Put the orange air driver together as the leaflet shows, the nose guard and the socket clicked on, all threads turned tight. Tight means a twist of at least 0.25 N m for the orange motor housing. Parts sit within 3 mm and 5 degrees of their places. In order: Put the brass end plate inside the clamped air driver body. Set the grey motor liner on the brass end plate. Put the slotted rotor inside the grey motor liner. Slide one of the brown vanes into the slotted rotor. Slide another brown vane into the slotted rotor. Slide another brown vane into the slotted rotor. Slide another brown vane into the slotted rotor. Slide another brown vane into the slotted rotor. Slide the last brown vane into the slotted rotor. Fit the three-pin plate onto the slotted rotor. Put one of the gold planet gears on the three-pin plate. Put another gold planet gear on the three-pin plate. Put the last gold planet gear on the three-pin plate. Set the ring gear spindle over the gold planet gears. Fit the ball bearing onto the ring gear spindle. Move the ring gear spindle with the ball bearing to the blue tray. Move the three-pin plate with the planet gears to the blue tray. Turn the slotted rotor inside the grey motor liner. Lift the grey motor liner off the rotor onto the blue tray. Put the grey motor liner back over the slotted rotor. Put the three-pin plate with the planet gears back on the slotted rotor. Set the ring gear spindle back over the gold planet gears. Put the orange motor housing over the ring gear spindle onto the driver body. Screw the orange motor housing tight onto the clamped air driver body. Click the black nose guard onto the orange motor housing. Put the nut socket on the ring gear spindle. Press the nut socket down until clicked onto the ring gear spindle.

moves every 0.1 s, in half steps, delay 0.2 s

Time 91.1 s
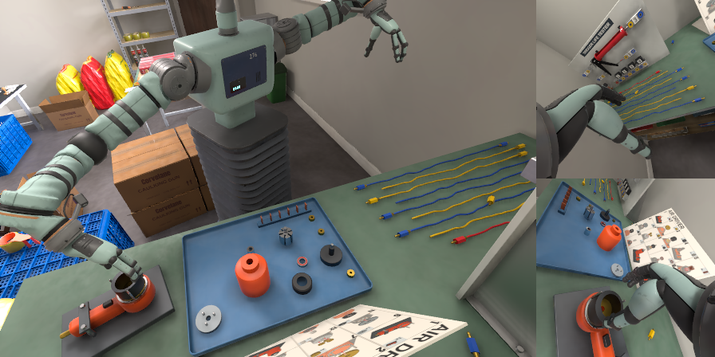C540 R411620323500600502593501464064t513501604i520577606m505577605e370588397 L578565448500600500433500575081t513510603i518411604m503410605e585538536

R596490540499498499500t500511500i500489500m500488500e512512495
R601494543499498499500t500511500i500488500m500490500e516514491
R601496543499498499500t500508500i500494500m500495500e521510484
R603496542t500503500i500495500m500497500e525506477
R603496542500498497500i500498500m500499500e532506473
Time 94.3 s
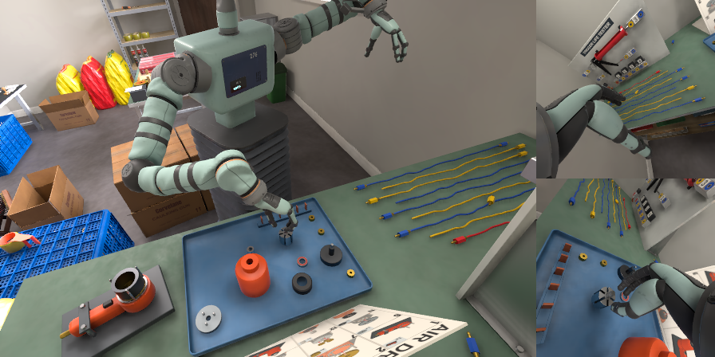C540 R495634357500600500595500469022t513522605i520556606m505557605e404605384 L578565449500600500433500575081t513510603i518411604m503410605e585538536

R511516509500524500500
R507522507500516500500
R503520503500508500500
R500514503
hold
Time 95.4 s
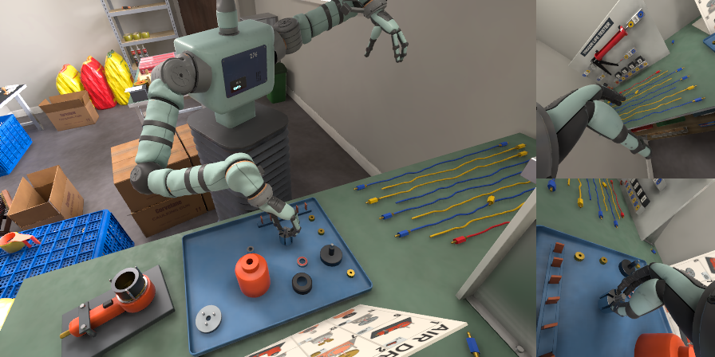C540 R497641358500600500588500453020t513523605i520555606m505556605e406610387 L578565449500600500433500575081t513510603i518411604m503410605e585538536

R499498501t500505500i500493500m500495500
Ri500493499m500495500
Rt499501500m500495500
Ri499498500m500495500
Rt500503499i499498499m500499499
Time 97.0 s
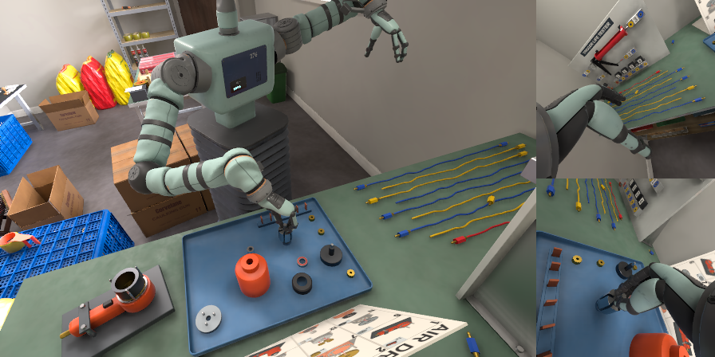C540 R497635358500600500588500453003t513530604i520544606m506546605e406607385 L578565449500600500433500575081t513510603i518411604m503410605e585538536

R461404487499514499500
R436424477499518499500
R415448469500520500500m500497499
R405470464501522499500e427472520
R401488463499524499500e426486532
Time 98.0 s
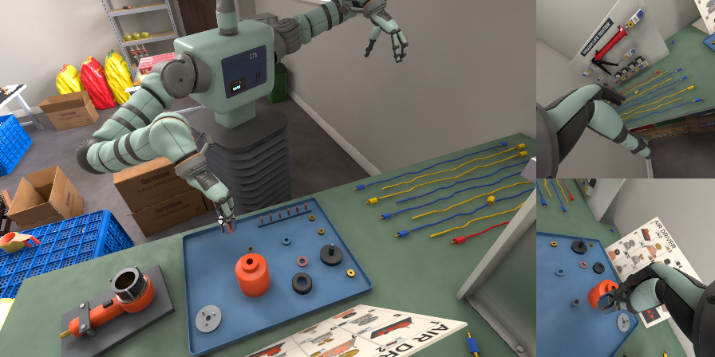C540 R462608344502600499567497426001t513531604i521544606m505546605e380588388 L578565449500600500433500575081t513510603i518411604m503410605e585538536

R398500462499524501500e463508539
R398498462497524500500e468506537
R398498462497524500500e474508534
R398500462499524501500e480508529
R400502461499524501500e486510523
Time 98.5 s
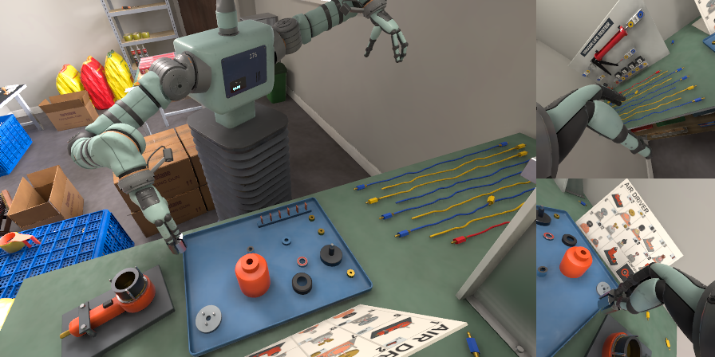C540 R435608333503600497550496413001t513531604i521544606m505546605e368589399 L578565449500600500433500575081t513510603i518411604m503410605e585538536

R407510466499522501500
R419520471499520501500
R450530483499512501500
R480536496499506501500
R496522501
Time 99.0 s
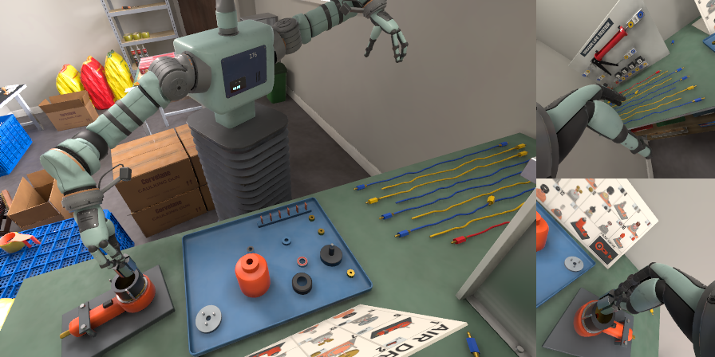C540 R410611323503600496531495405001t513531604i521544606m505546605e364592406 L578565449500600500433500575081t513510603i518411604m503410605e585538536

R500504503
hold
hold
hold
R500496503
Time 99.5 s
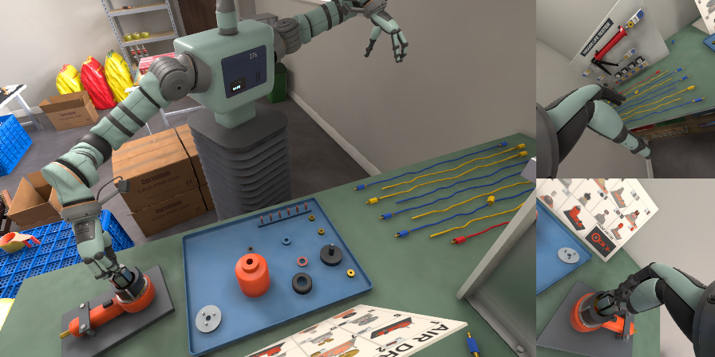C540 R408616322502600495528495404001t513531604i521544605m505546605e365595407 L578565448500600500433500575081t513510603i518411604m503410605e585538536

hold
R501496504
hold
hold
hold
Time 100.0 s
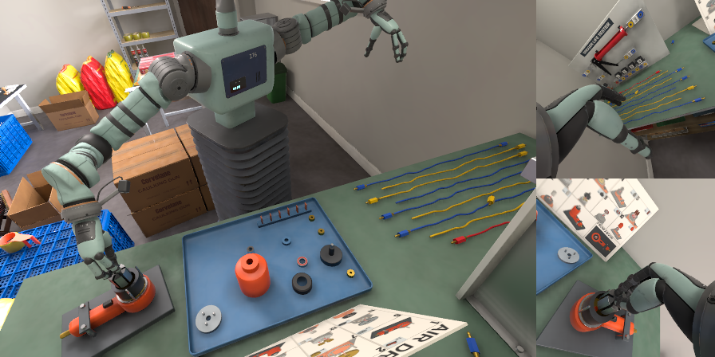C540 R408617322502600495528495404001t513531604i521544605m505546605e365595407 L578565448500600500433500575081t513510603i518411604m503410605e585538536

hold
R500494503
hold
hold
hold
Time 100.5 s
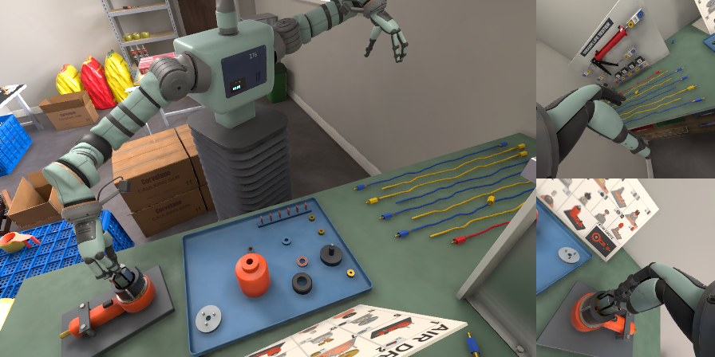C540 R408617322502600495528495404001t513531604i521544606m505546605e365595408 L578565448500600500433500575081t513510603i518411604m503410605e585538536

hold
hold
R501492504
hold
R500494503
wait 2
R500496503500502500500
R501498504500504500500
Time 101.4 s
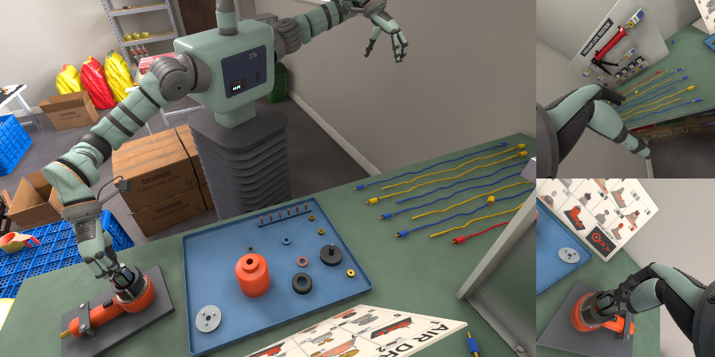C540 R408616322502600495528495404001t513531604i521544606m505546605e365595407 L578565449500600500433500575081t513510603i518411604m503410605e585538536

R503498503t501508498m500496498
R501498501
R500498503
R500500503
R500500503
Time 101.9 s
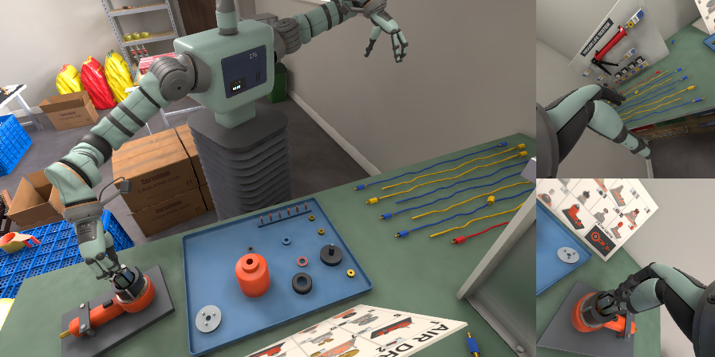C540 R408617322502600495527495404001t513531604i521544606m505546605e365595407 L578565449500600500433500575081t513510603i518411604m503410605e585538536

R500500503
R500502503
R500504503
R500506506
R500506506
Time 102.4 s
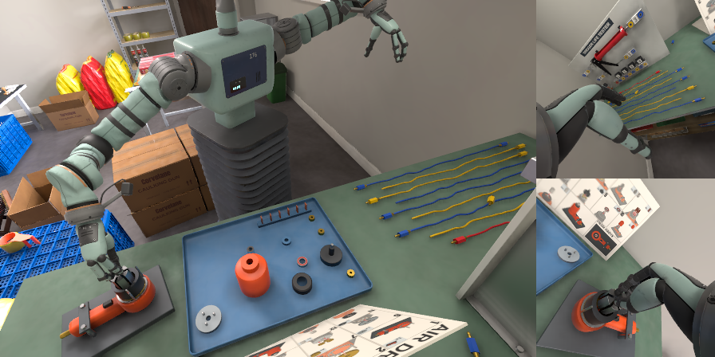C540 R408619322502600495527495404001t513531605i521544606m505546605e365596408 L578565449500600500433500575081t513510603i518411604m503410605e585538536

R500504503
R500504503
R500506506
R500506506
R500504503
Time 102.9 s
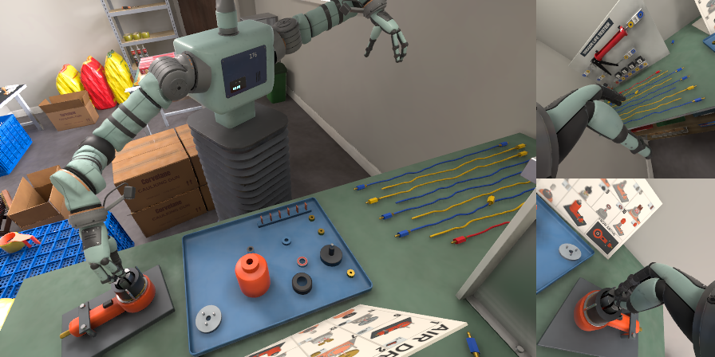C540 R408622322502600495527495404001t513531605i521544606m505546605e365598409 L578565449500600500433500575081t513510603i518411604m503410605e585538536

R500502503
R500500503
R500500503
R500500503
R500500503
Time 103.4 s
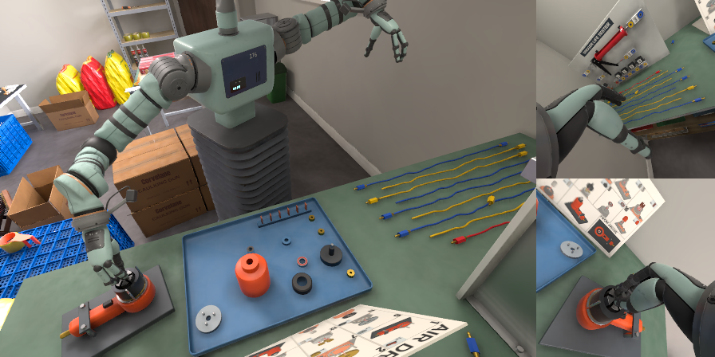C540 R408624322502600495527495404001t513531605i521544606m505546605e366599409 L578565448500600500433500575081t513510603i518411604m503410605e585538536

R500502503
R500502503
R500500503
hold
hold
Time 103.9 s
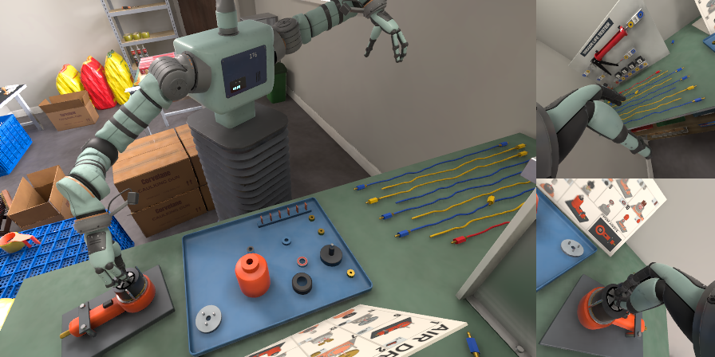C540 R408626322502600495527495404001t513531605i521544606m505546605e366600410 L578565448500600500433500575081t513510603i518411604m503410605e585538536

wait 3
Rt501504499i499498499m500498499
Rt500499500i500499500m500499500
Ri500501500m500501500
Rt500498500i500502500m500502500
Rt500498500i500503500m500503500
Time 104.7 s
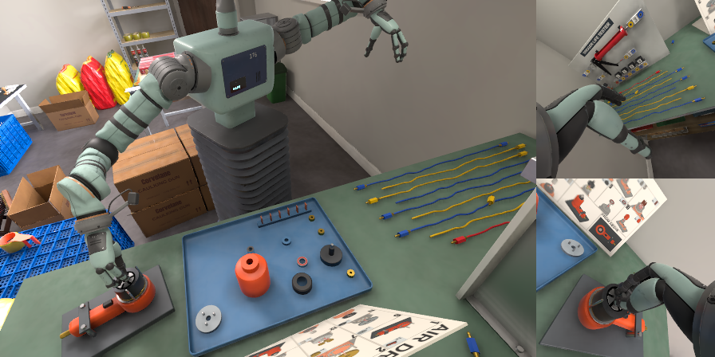C540 R408626322502600495527495404002t513531605i521545606m505546605e366600410 L578565449500600500433500575081t513510603i518411604m503410605e585538536

Rt500497500i500503500m500503500
Rt500493500i501511499m500509500
Rt500495500i499509500m500507500
Ri499507500
Ri499502500
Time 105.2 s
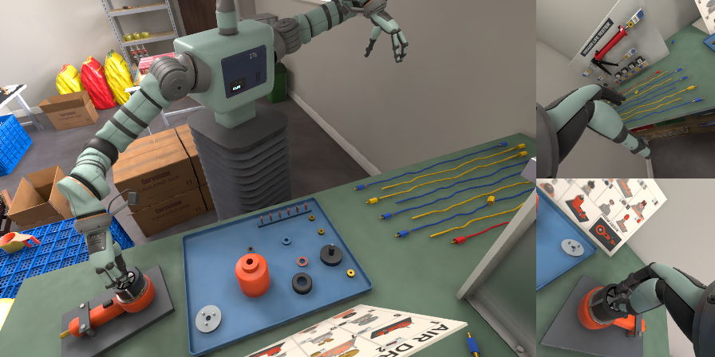C540 R408626322502600495527495404010t513527605i521549606m505550605e366600410 L578565449500600500433500575081t513510603i518411604m503410605e585538536

hold
hold
R500488503
R500476503
R500468503e500490492
R501464501
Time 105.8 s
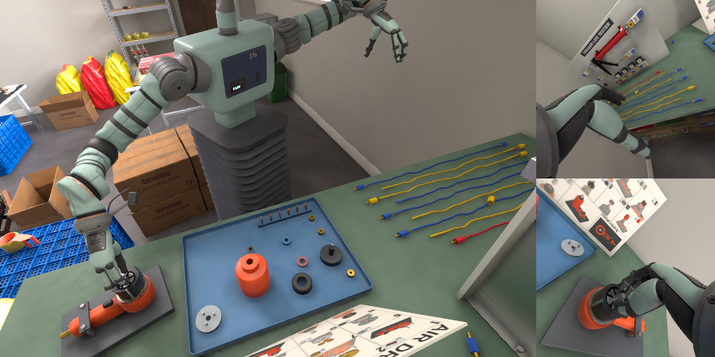C540 R408625323502600495527495404020t513523605i520556605m505555605e366600410 L578565449500600500433500575081t513510603i518411604m503410605e585538536

R501472501
R500486503
hold
hold
hold
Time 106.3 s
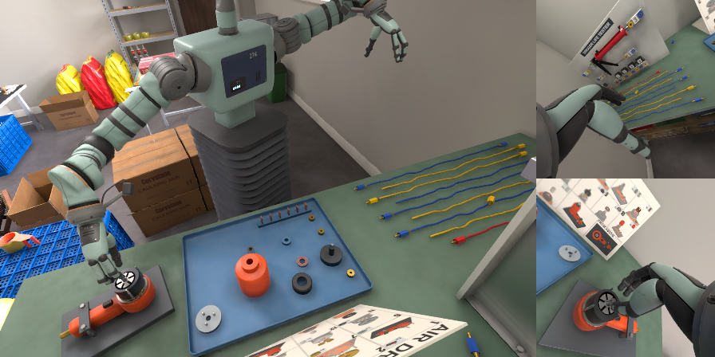C540 R408619323502600495527495404020t513523605i520556605m505555605e365597408 L578565449500600500433500575081t513510603i518411604m503410605e585538536

Rt500496500i500505501m500497498
Rt500486501i498516502m499487488
Rt500475501i497526501m499481472
Rt500471499i495527498m500486467
Rt500478497i495519496m501494471
Ri495509497
Rm501499492
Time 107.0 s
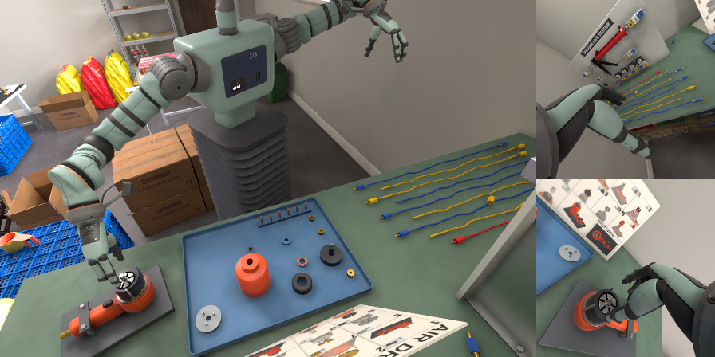C540 R408619323502600495527495404044t513502606i518580607m504537580e365597408 L578565449500600500433500575081t513510603i518411604m503410605e585538536

Rm500500497
hold
R504490504500498500500t500509501i500495501m500500499
R518478514500492500500t500515501i500490501
R538472525500482500500t500515501i500489501
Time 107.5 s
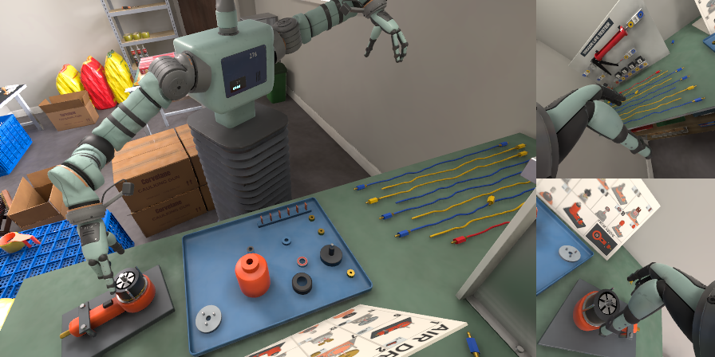C540 R408619323502600495527495404060t513490603i513589604m505537563e365597408 L578565449500600500433500575081t513510603i518411604m503410605e585538536

R560476537500474500500t500513500i500488500
R576484545500468500500t500513500i500487500
R583490549501466501500t500514500i500488500e509500486
R584494551503464500500t500513500i500488500e514502482
R585496550501464499500t500509500i500488500e517502480
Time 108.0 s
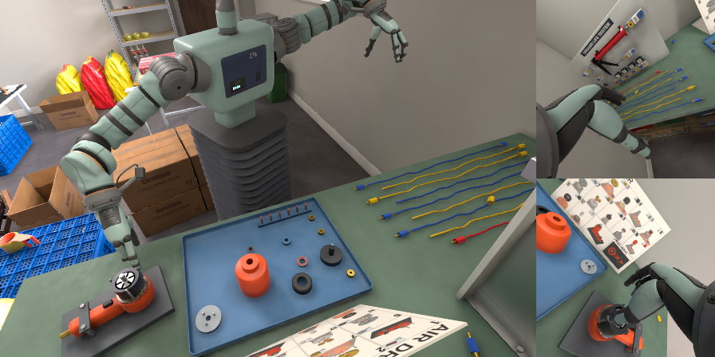C540 R420614330502600495544495410033t513509604i513572605m505536562e365594407 L578565449500600500433500575081t513510603i518411604m503410605e585538536

R585496550501464499500t500508500i500488500e518500475
R585496552501464499500t500501500i500497500e523498471
R585498552501464499500i500499500e528500469
R587496551500464500500t500503500i500497500e534500463
R587496551501464501500t500503499i500495499e537500461
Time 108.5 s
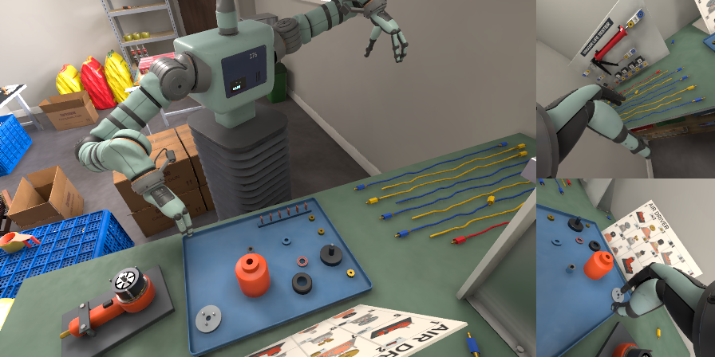C540 R444614343502600497571497430011t513523605i513556605m505536562e369594401 L578565449500600500433500575081t513510603i518411604m503410605e585538536

R585496550503462500500t500501500i500499500e544502460
R585496550501462499500t500501500i500499500e551506461
R587498551500464500500t500505499i500496499m500500499e559512460
R585496552500464500500t500499500i499500500m500501500e567514461
R585496552501464499500t500504499i500496499m500500499e573516464
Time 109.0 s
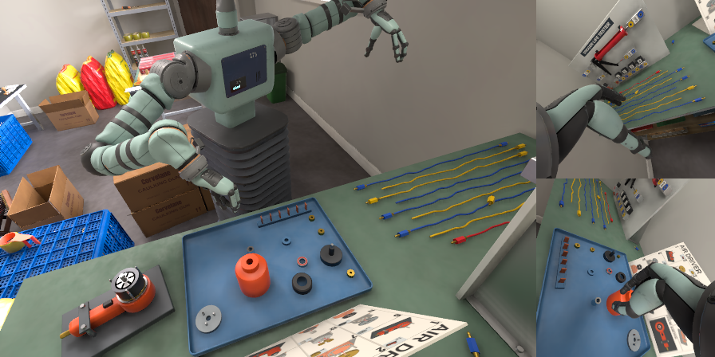C540 R468614357502600499591498458009t513524604i513554605m505536562e380594390 L578565449500600500433500575081t513510603i518411604m503410605e585538536

R585496550501464499500t500499501i500501501m500500501e578514467
R585496550500464500500t500502500i500498500m500499500e585514472
R587500551500464500500t500499501i500502501m500500501e590516478
R587508551500464500500t500499500i500501500e591522485
R581524548500466500500e587528497
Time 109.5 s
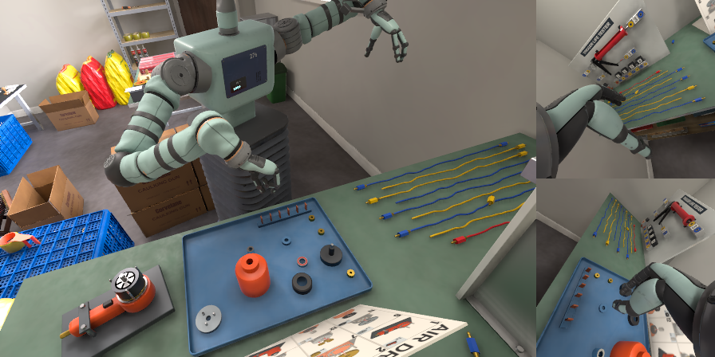C540 R491614370501600500600499491005t513526604i513552605m505536562e400597381 L578565449500600500433500575081t513510603i518411604m503410605e585538536

R570548542500468500500e573538512
R554566532501472499500e554546524
R532578520500478497500e531550531
R512578511499484499500e513544532
R501564504e503534527
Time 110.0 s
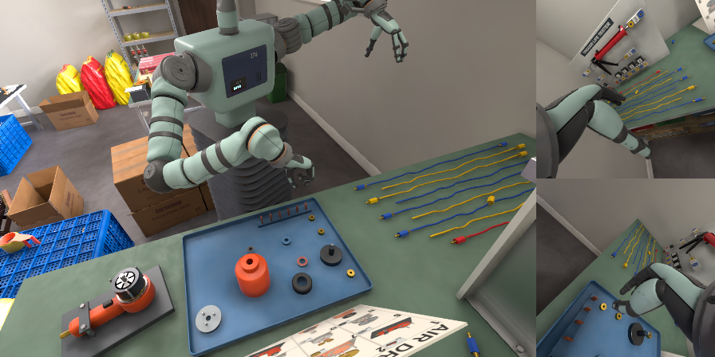C540 R511625382500600500598500522007t513526604i513553605m505537563e421605381 L579565449500600500433500575081t513510603i518411604m503410605e585538536

R497542500500498500500
R497518500
hold
hold
hold
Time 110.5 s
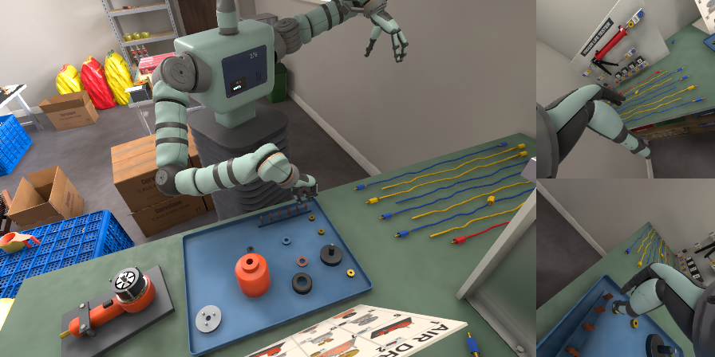C540 R513640383500600500596500529007t513525604i513553605m505537563e423613387 L578565449500600500433500575081t513510603i518411604m503410605e585538536

hold
hold
R497496500
hold
R497498500
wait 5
R502502509499488499500
R505508514499478499500
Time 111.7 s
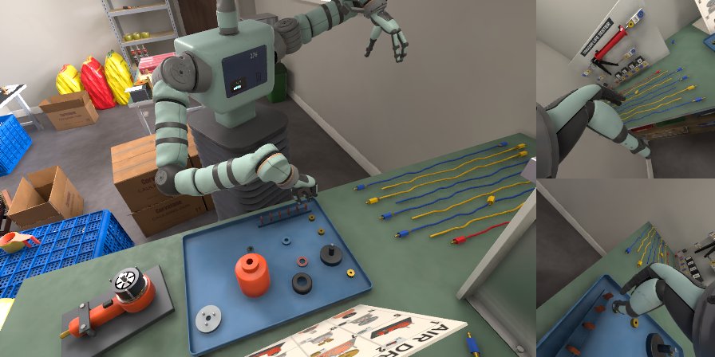C540 R513640383500600500596500529007t513525604i513553605m505537563e422613387 L578565449500600500433500575081t513510603i518411604m503410605e585538536

R504516513500480500500
R502522509500486500500
R501518504500492500500
R499512501
hold
